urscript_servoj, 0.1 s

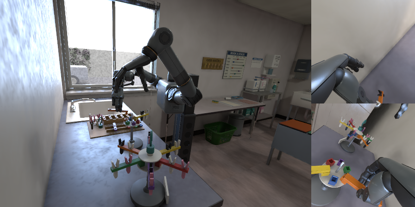R joints 119 16 -85 76 120 -44 -1, 480 300 226, 2 5 -100, 14 99 5, 12, tips 16 33 123, 25 62 125, 6 62 124, -13 42 57. L joints 29 100 19 74 93 -101 -5, 440 606 415, 0 0 -100, -100 0 0, 96, tips 17 13 122, 29 -106 123, 6 -107 125, -18 -107 121. Torso joints 607. Base. Camera 503 1210 535, -25 -93 -28, -97 25 6
servoj([2.0769, 0.2815, -1.4778, 1.3271, 2.0898, -0.7635, -0.0133]) # right
rq_move(223) # right
set_thumb([0.016, 0.033, 0.123]) # right
set_index([0.025, 0.062, 0.125]) # right
set_middle([0.006, 0.062, 0.124]) # right
set_ring([-0.013, 0.042, 0.057]) # right
servoj([0.5129, 1.7399, 0.3271, 1.2990, 1.6297, -1.7688, -0.0923]) # left
rq_move(0) # left
set_thumb([0.017, 0.013, 0.122]) # left
set_index([0.029, -0.106, 0.123]) # left
set_middle([0.006, -0.107, 0.125]) # left
set_ring([-0.018, -0.107, 0.121]) # left
set_torso([0.607])
set_base([0.000, 0.000, 0.0000])

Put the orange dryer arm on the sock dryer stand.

servoj([2.1829, 0.2463, -1.5902, 1.3406, 2.0564, -0.6707, 0.2175]) # right
rq_move(255) # right
set_thumb([0.019, 0.057, 0.113]) # right
set_index([0.024, 0.050, 0.120]) # right
set_middle([0.006, 0.050, 0.119]) # right
set_ring([-0.013, 0.041, 0.057]) # right
servoj([0.5167, 1.7428, 0.3212, 1.2981, 1.6328, -1.7674, -0.0918]) # left
